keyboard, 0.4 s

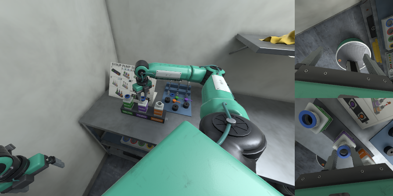R -30 454 468, -1 100 1, 80 0 60, 36. L -422 513 65, 0 100 0, 77 0 64, 110. Base. Head -40 44. Camera 632, 0 70 72, 100 0 0

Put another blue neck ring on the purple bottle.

R> f10 s1 l1 x6
